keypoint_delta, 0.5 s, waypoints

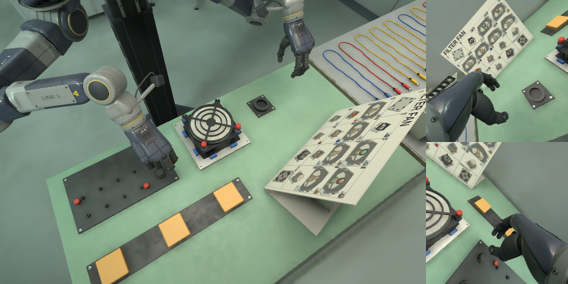R -132 560 249, 1 100 0, 68 -1 -73, 23, tips 15 28 125, 24 66 126, 6 66 125, -10 40 66, -22 39 59. L 247 534 568, 0 100 -1, -51 1 86, 62, tips 15 -8 124, 23 -85 125, 6 -85 125, -10 -40 66, -22 -39 60. Base. Camera 680, 0 88 47, 100 0 0

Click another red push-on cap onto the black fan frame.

R441522466503500502498501497t500500500i500500500m500500500r500500500l500500500 L500500500500501500500500500t500500500i500500500m500500500r500500500l500500499 B500500500
